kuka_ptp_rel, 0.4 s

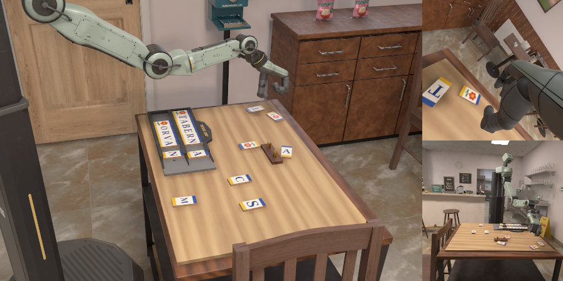R joints 19 48 51 -9 -62 -1, 828 -278 123, -4 -16 -99, 94 -34 1, 32, tips 22 21 131, 21 91 132, 8 53 89, -14 48 80. Torso joints 658. Base. Camera -478 -1356 944, 57 63 -52, 75 -67 1

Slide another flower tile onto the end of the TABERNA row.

PTP_REL {A1 0.20, A2 5.77, A3 -10.99, A4 3.71, A5 5.95, A6 -6.81}
